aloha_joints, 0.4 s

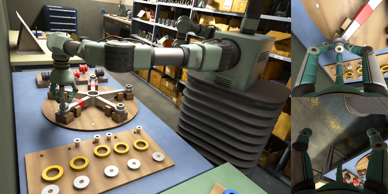R joints 90 36 -78 117 -129 126 127, 428 -144 199, 0 0 -100, 0 100 0, 142, tips 0 -82 147, 71 41 147, -71 41 147. L joints 88 68 -92 64 -121 103 -129, 486 591 107, 0 0 -100, -7 -100 0, 28, tips 0 22 146, 19 -11 146, -19 -11 146. Torso joints 352. Base. Camera -241 957 523, 57 -71 -42, -74 -66 12
[1.529, 1.184, -1.611, 1.124, -2.107, 1.792, -2.258, 0.20, 0.000, 0.022, 0.146, 0.019, -0.011, 0.146, -0.019, -0.011, 0.146, 1.569, 0.636, -1.355, 2.041, -2.252, 2.198, 2.208, 1.00, 0.000, -0.082, 0.147, 0.071, 0.041, 0.147, -0.071, 0.041, 0.147, 0.352, 0.000, 0.000, 0.000]

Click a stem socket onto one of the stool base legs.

[1.543, 1.188, -1.615, 1.124, -2.113, 1.808, -2.269, 0.10, 0.000, 0.015, 0.146, 0.012, -0.008, 0.146, -0.012, -0.007, 0.146, 1.569, 0.636, -1.355, 2.041, -2.252, 2.198, 2.208, 1.00, 0.000, -0.082, 0.147, 0.071, 0.041, 0.147, -0.071, 0.041, 0.147, 0.352, 0.000, 0.000, 0.000]
